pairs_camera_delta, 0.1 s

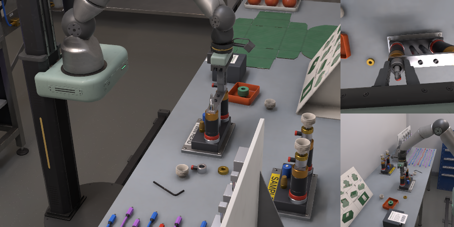R 164 -89 1803, 4 87 50, -30 49 -82, 27. Base. Camera 999, -4 -86 -50

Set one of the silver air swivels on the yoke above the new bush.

position x=-1 y=+0 z=+1 grip=+15 | base forward=+0 left=+0 turn_left=+0.0
